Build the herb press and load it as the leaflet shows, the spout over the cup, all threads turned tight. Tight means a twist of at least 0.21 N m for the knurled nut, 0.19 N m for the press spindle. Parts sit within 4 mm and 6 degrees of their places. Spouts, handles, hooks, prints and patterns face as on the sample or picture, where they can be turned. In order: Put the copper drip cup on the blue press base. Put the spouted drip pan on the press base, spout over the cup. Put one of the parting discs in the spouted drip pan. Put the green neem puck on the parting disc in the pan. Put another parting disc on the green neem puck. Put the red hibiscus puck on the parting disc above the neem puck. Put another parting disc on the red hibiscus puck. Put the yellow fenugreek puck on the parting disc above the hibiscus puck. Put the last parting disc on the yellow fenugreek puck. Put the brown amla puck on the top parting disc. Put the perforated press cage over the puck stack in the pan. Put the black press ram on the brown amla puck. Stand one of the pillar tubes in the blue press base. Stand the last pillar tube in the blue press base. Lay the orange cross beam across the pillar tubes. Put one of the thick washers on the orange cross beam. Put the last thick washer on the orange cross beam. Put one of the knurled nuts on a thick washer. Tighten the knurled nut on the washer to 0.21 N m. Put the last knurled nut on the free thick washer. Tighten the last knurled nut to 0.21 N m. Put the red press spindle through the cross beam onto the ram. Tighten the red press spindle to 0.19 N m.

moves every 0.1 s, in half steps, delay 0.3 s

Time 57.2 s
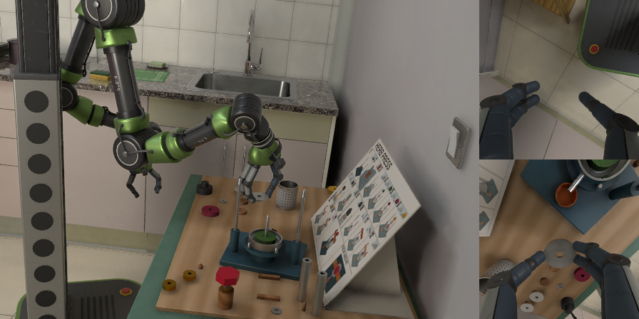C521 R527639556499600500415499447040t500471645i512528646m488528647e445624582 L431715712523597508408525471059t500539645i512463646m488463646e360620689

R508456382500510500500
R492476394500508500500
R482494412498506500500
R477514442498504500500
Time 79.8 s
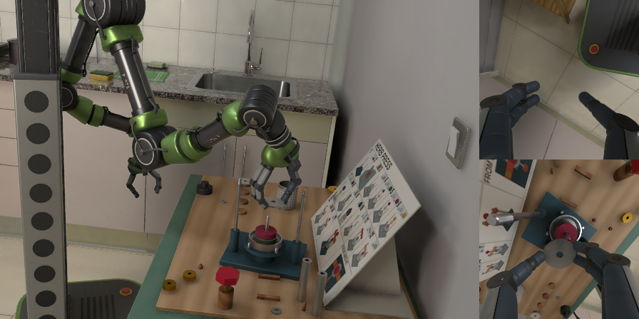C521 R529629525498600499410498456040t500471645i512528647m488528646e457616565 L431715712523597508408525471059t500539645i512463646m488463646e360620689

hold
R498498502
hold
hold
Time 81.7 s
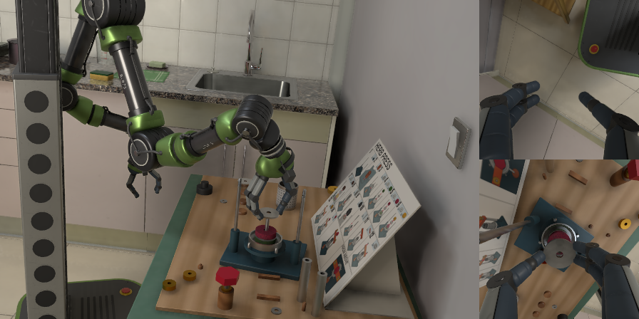C521 R528635523499600497410498456040t500471645i512528647m488528646e454618567 L431715712523597508408525471059t500539645i512463646m488463646e360620689

R496536500t500506499i500494499m500495500
R498520500t500502500i500498500m500498500
Rt500499500i500501500m500501500
Rt500498500i500502500m500502500
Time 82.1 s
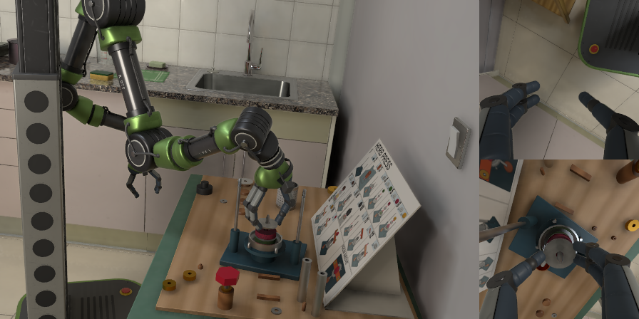C521 R528642523499600497410497456040t500471645i512528647m488528646e452619569 L431715712523597508408525471059t500539645i512463646m488463646e360620689

Rt500497500i500503500m500503500
Rt500496500i500504500m500504500
hold
hold
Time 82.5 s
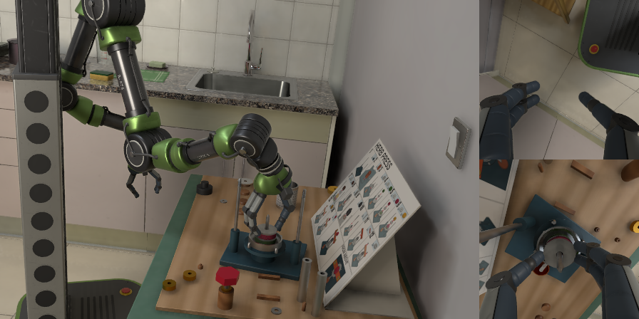C521 R528644523499600497410497456045t500469645i512531647m488530647e452619569 L431715712523597508408525471059t500539645i512463646m488463646e360620689

hold
Rt500499500m500501500
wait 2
R498484502
R500470508t500499500i500502500m500501500
R503462530
R509466558t500499500
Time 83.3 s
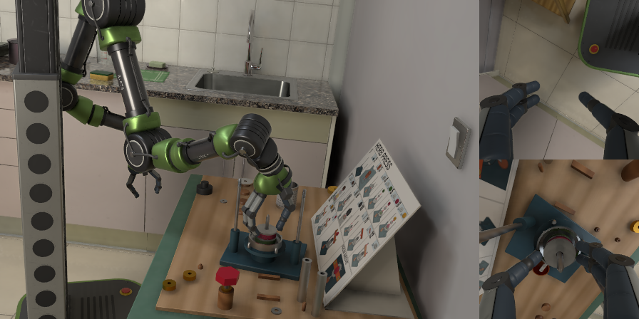C521 R528644523499600497410497456051t500465645i512534647m488534647e452619569 L431715712523597508408525471059t500539645i512463646m488463646e360620689

R520476590m500501500
R532484611
R543492621502498498500
R549498623
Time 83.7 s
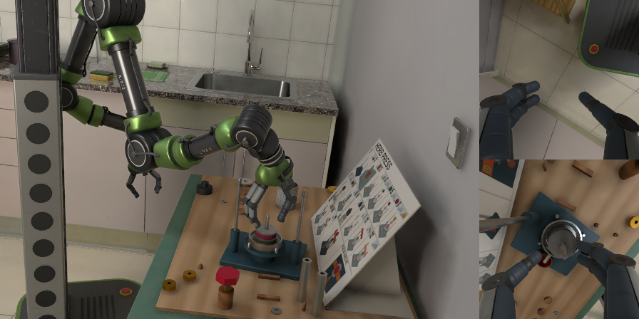C521 R529639529499600496410497456053t500464645i512535647m488534647e452620572 L431715712523597508408525471059t500539645i512463646m488463646e360620689

R553502621
R558502619
R562504615
R566504613
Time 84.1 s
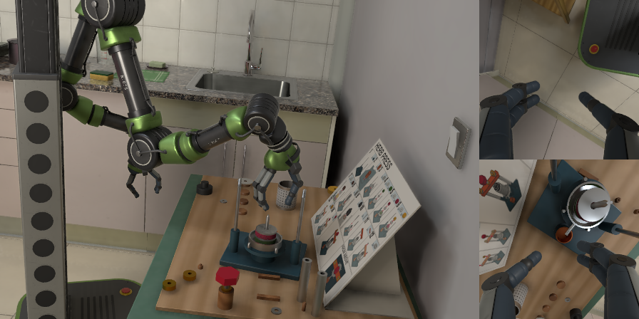C521 R537638549499600497411498455054t500464645i512535647m488535647e453621579 L431715712523597508408525471059t500539645i512463646m488463646e360620689

R568506611502500500500
R570508611
R572510610
R574510608502498498500
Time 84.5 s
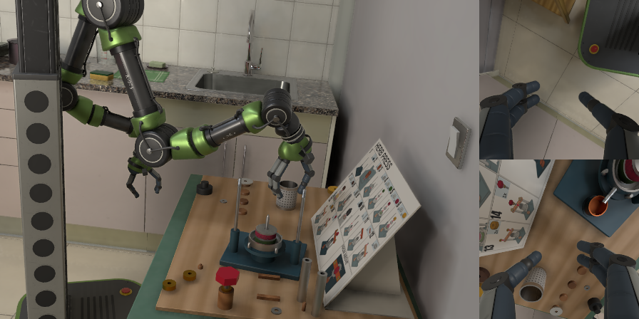C521 R548639570499600497411498455054t500464645i512535647m488535647e458620585 L431715712523597508408525471059t500539645i512463646m488463646e360620689

R576512606
R576512606
R574516606
R574516606
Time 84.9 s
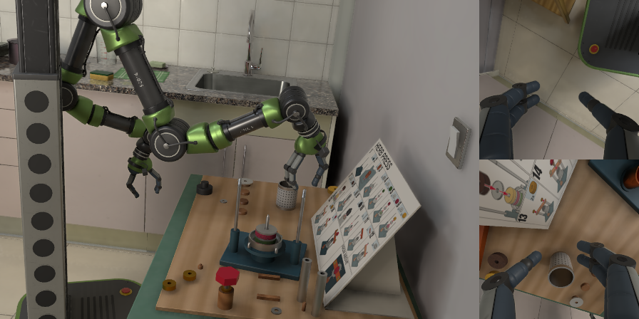C521 R560641589498600498411498455054t500464645i512535647m488535647e467616590 L431715712523597508408525471059t500539645i512463646m488463646e360620689

R574520606
R574522604
R572526602502498498500
R568530597
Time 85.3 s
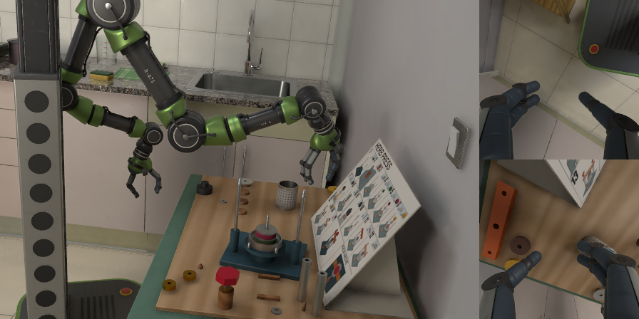C521 R574644608498600498411498455054t500464645i512535647m488535647e477610597 L431715712523597508408525471059t500539645i512463646m488463646e359620689

R558532585
R545534571
R529532549
R517528530
